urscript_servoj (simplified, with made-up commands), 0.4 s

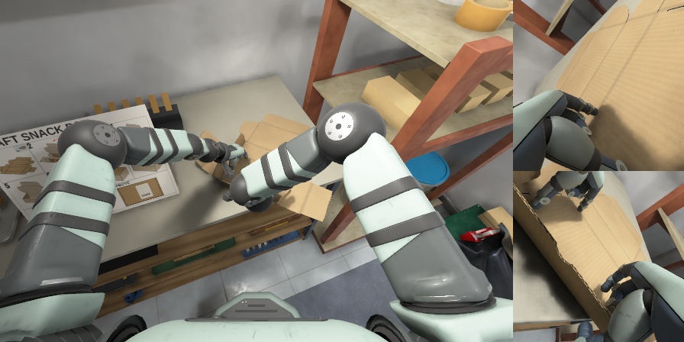R joints 105 -11 47 101 66 22 41, 463 -22 32, -1 0 -100, 94 -33 -1, 28, tips 13 11 90, 13 67 91, 5 36 63, -9 34 56. L joints 97 14 36 74 5 2 -57, 609 66 14, 5 -3 -100, -78 63 -6, 54, tips 13 6 104, 12 -85 105, 5 -36 62, -9 -34 55. Torso joints 747. Base. Head 0 55. Camera 126 1 669, 57 0 -82, 0 -100 0
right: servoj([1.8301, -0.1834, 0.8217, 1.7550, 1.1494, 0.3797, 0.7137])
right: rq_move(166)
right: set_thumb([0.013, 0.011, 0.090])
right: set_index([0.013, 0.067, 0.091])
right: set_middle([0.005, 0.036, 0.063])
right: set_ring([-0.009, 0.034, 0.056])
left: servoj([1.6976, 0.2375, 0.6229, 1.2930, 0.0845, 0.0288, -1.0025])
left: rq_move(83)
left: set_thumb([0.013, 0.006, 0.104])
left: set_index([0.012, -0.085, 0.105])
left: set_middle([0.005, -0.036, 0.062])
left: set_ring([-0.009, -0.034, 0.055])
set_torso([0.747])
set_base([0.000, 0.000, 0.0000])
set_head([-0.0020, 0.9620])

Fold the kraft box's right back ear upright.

right: servoj([1.8322, -0.1202, 0.7644, 1.7326, 1.0200, 0.4253, 0.5416])
right: set_index([0.013, 0.068, 0.091])
left: servoj([1.6775, 0.2413, 0.6230, 1.2950, 0.0638, 0.0521, -1.0078])
left: rq_move(131)
left: set_thumb([0.020, -0.004, 0.106])
left: set_index([0.013, -0.085, 0.105])
set_base([0.000, 0.000, -0.0004])
